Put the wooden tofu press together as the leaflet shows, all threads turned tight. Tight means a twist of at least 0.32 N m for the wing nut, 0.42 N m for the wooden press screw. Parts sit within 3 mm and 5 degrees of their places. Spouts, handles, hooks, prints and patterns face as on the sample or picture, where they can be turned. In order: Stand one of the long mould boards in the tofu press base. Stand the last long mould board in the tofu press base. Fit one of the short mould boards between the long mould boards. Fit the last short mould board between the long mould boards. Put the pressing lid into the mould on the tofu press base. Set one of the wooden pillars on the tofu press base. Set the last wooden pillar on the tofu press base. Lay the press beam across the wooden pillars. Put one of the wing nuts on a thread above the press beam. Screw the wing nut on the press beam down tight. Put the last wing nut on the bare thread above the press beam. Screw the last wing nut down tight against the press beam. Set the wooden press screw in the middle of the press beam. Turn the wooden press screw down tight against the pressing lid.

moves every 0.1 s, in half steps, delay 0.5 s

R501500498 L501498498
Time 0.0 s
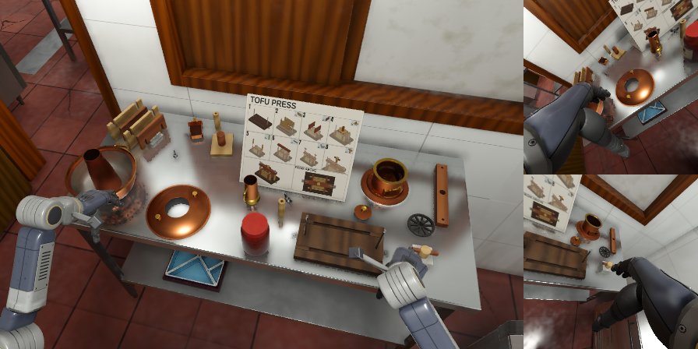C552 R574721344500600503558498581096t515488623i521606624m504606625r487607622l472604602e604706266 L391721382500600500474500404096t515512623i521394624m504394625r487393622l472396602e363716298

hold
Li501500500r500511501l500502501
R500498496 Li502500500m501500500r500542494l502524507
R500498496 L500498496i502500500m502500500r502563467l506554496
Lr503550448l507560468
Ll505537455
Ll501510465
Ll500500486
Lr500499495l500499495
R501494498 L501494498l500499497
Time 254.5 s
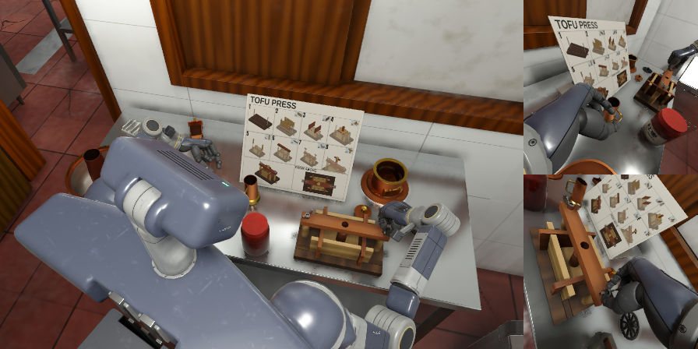C552 R590757397500600500457500590006t515531625i516562626m507544574r490540566l479539559e566724310 L454745447550565443425500434005t515468625i516439625m506456574r490460566l478461560e381718388

R499498497500564500500
R501498498500566500500t506503500i499498500
R504498498500566500500t510503500
R505498496500562500500t515505500
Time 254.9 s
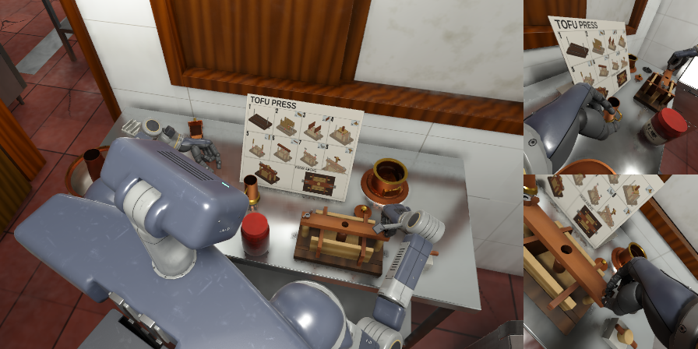C552 R590757397500600500503500600007t512531624i516562625m507544574r490540566l479539559e559731305 L454745447550565443425500434005t515468625i516439625m506456574r490460566l478461560e381718388

R506498494499542497500t520506501i497499500
Rt522507501
R507498492500508500500t526508501i496501500
Rt529510500
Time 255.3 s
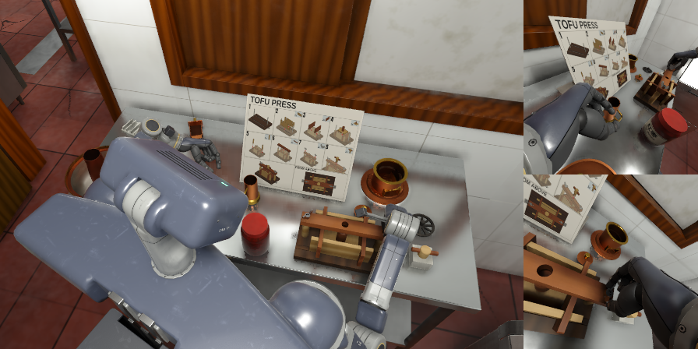C552 R589757397500600501543500590008t502529623i517562625m507544574r490540566l479539559e553735305 L454745447550565443425500434005t515468625i516439625m506456574r490460566l478461560e381718388

R507498492500502500500t531510500i495501500
R507498492500478500500t533511499i495501499
R507500492499450502500t534513498i495501499e528486488
R507500492499438502500t534514497e536478488
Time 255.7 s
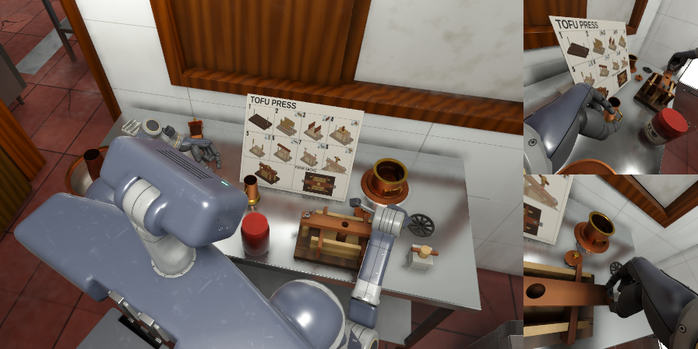C552 R589757397501600501560499580008t497529622i518560626m507544574r490540566l479539559e550736307 L454745448550565443425500434005t515468625i516439625m506456574r490460566l478461560e381718388

R506500494500434500500t532514496i495500499
R504500498500432500500t529514495
R503496499500436500500t526514495
R500484500502462501500t522514495i496497500
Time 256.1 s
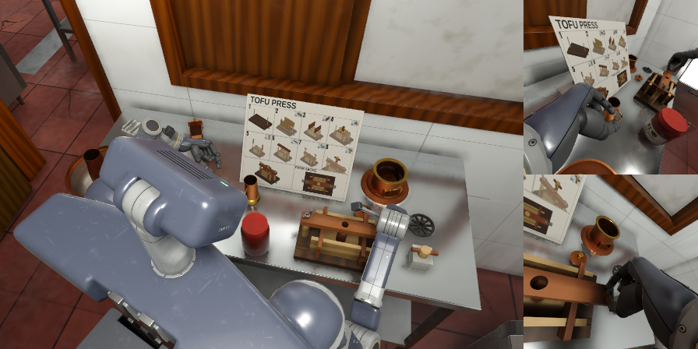C552 R589757397500600501547499588008t501529623i517561625m507544574r490540566l479539559e551736306 L454745447550565443425500434005t515468625i516439625m506456574r490460566l478461560e381718388

R496470500502488501500
R496458500t516513495i497496499
R496448500503504499500t515513495i497495498
R493450501t514513495
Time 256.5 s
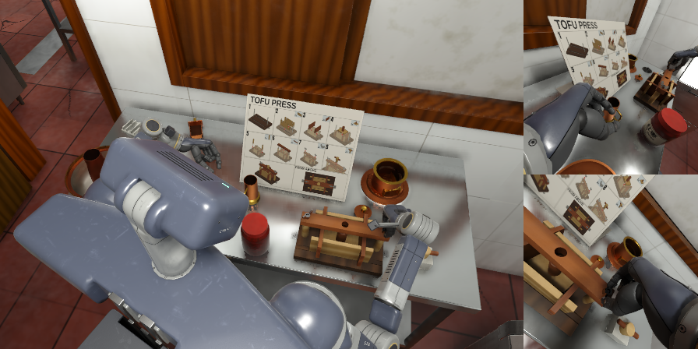C552 R590757396500600500496500600007t517531624i515564625m507544574r490540566l479539559e559730305 L455745447550565443425500434005t515468625i516439625m506456574r490460566l478461560e381718388

R493464501i498492497
Rt500505498i499495498
Rt485492503i499500500
Rt483490504i500502501
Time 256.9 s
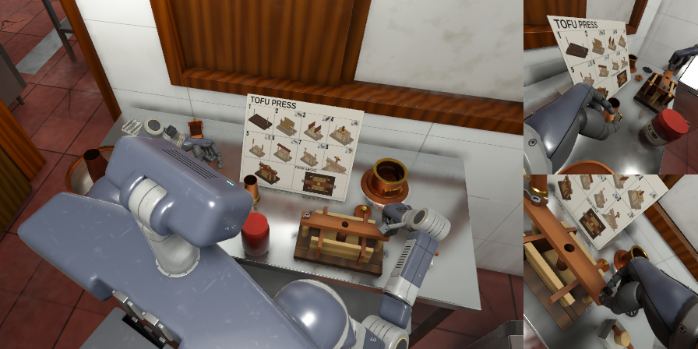C552 R591755396499600499484501599008t521531625i515566627m507544574r490540566l479539559e563727306 L455745448550565443425499434005t515468625i516439625m506456574r490460566l478461560e381718388

Rt488492503
R502500497t494496501
R500500496
hold
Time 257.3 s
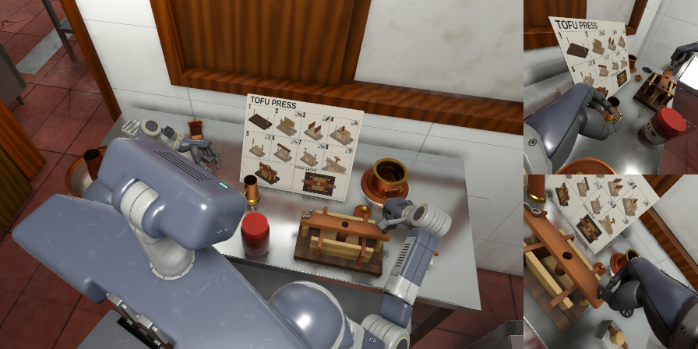C552 R589749396500600501485499599000t531542621i516559624m507544574r490540566l479539559e564726307 L454745447550565443425500434005t515468625i516439625m506456574r490460566l478461560e381718388

hold
hold
hold
R509490496500502496500t500492500i499508500
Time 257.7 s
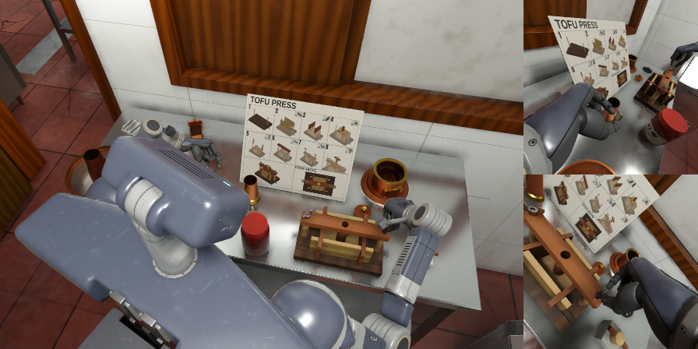C552 R590750397500600500485500599005t516533625i516561626m507544574r490540566l479539559e564726307 L455745447550565443425500434005t515468625i516439625m506456574r490460566l478461560e381718388

R523484492500506491500t500485500i499515500
R545496486500514484500
R563514483499520477500i500508500
R573524481500522472500
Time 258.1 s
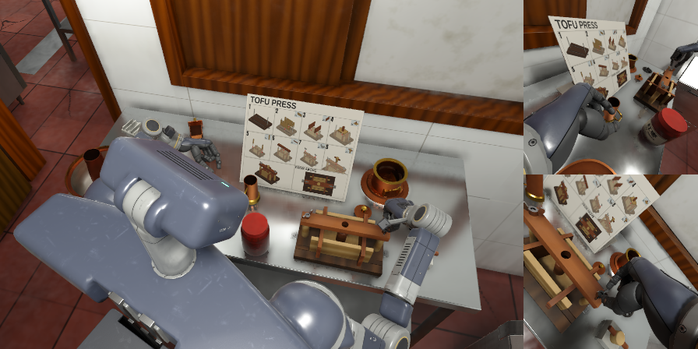C552 R590750397500600500486500599005t515532625i516561626m507544574r490540566l479539559e564726307 L454745447550565443425500434005t515468625i516439625m506456574r490460566l478461560e381718388

R575528481499522469500e497506485
R575532481499522469500
R574540482500522472500
R563554483500520475500
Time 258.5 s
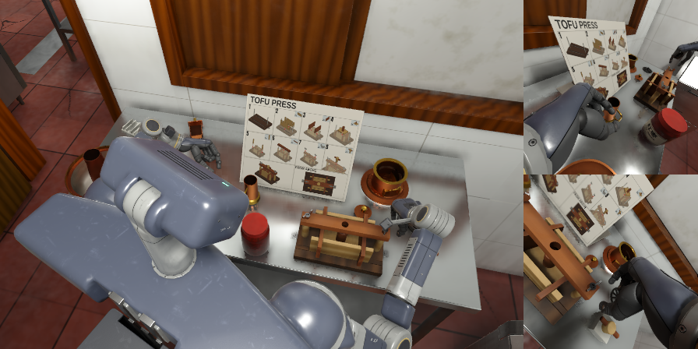C552 R600750395511599500495501600026t515518625i515576626m507544574r490540566l479539559e565726305 L454745447550565443425500434005t515468625i516439625m506456574r490460566l478461560e381718388

R549566486500516479500
R527556492500508488500
R509540496498502495500
R501520498
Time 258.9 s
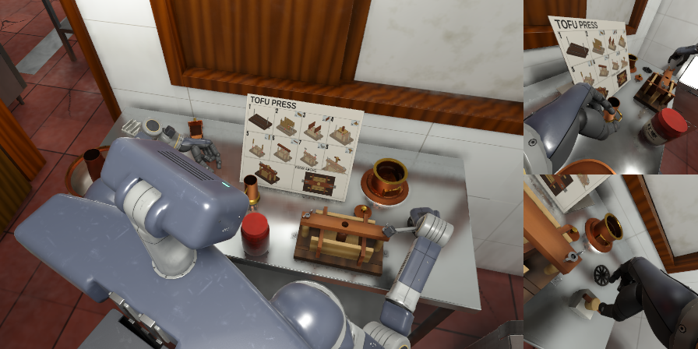C552 R615756391530595496510501599028t515517625i515576626m507544574r490540566l479539559e564727303 L454745447550565443425500434005t515468625i516439625m506456574r490460566l478461560e381718388

hold
hold
hold
hold
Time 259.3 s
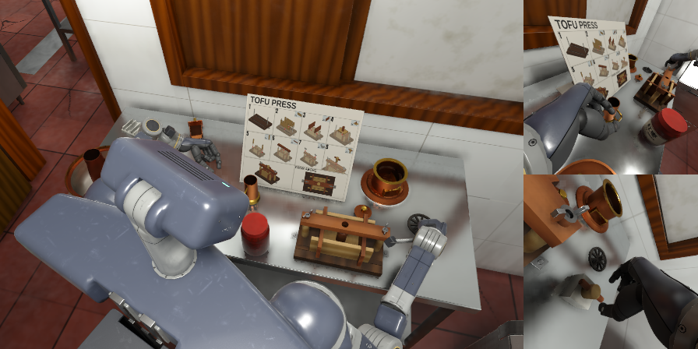C552 R625769389541591492520500598028t515517625i515576626m507544574r490540566l479539559e560730303 L454745447550565443425500434005t515468625i516439625m506456574r490460566l478461560e381718388

R499500497
R498498496
R495498497
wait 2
R499498497
hold
